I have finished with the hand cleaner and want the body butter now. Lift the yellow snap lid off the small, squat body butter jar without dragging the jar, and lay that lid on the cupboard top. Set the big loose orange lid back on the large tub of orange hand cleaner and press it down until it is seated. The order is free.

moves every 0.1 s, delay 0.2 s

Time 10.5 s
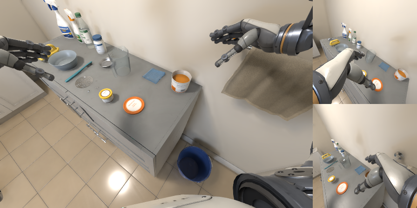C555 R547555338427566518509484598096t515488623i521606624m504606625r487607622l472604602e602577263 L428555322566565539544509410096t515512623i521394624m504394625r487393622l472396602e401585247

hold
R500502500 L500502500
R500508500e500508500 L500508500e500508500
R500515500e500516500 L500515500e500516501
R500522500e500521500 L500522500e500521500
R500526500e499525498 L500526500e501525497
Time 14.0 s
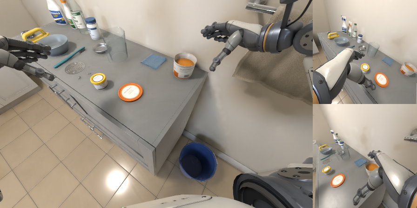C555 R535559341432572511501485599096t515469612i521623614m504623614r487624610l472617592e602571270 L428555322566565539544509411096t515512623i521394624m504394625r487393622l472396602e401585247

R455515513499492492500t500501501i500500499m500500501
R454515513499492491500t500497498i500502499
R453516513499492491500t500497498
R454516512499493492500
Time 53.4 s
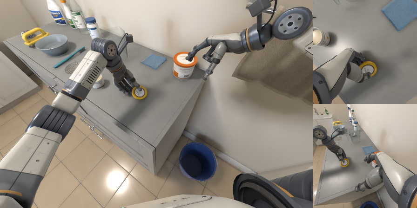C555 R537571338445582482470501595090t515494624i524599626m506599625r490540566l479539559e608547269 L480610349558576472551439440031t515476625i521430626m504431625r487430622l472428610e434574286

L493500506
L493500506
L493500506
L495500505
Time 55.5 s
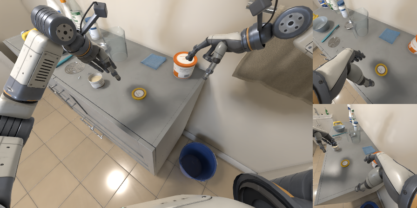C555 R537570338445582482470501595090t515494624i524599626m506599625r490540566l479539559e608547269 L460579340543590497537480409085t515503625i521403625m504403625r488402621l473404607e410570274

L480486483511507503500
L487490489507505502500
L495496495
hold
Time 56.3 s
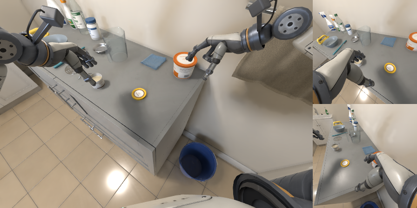C555 R537571338445582482470501595090t515494624i524599626m506599625r490540566l479539559e608547269 L449571332539592511525501403085t515503625i521403625m504403625r488402621l473406607e400569261

hold
hold
hold
hold
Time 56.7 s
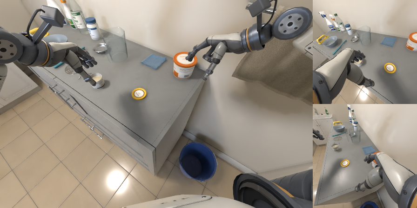C555 R537571338445582482470501595090t515494624i524599626m506599625r490540566l479539559e608547269 L449571332539592511525501403085t515503625i521403625m504403625r488402621l473406607e400569261

hold
hold
hold
hold
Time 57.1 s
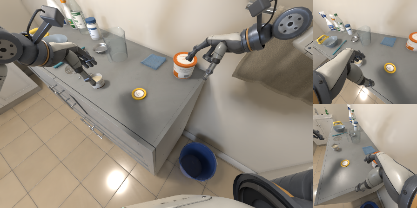C555 R537571338445582482470501595090t515494624i524599626m506599625r490540566l479539559e608547269 L449571332539592511525501403085t515503625i521403625m504403625r488402621l473406607e400569261

done
